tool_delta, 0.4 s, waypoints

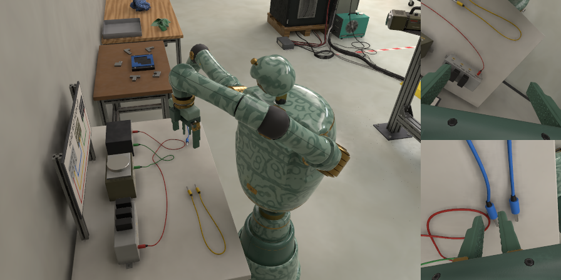R -129 1129 1549, -2 94 -33, 100 1 -2, 21. L -82 682 920, 0 100 0, 59 0 -80, 110. Base. Camera 1180, 0 61 79, 100 0 0

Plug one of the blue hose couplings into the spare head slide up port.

R497501533498500494500 L500500500 B500500500
